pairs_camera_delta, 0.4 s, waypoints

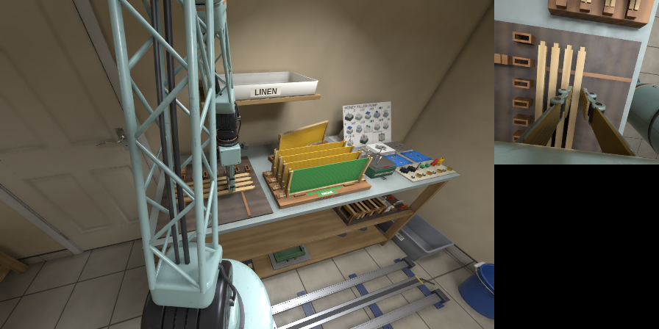R -77 99 800, 0 79 61, 25 59 -77, 24. Base. Head -106 37. Camera 629, 0 -80 -60

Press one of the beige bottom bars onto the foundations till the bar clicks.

position x=+1 y=+20 z=+16 | base forward=+0 left=+0 turn_left=+0.0
